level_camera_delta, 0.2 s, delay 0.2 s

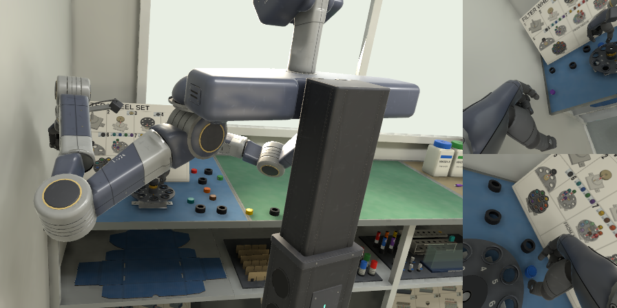R -207 573 1327, 0 100 0, -78 0 62, 26, tips 15 18 124, 15 75 125, 6 43 74, -10 40 66, -21 39 59. L -367 396 980, 0 100 0, 47 0 -88, 54, tips 15 1 124, 15 -94 125, 6 -43 75, -10 -40 66, -21 -39 59. Base. Camera 613, 4 32 95, 99 -11 0

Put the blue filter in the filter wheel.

R500503499500499500498t500501500i500499500m500501500r500501500l500500500 L500500500500500500501t500501500i500500500m500500499r500500500l500500500 B500500500
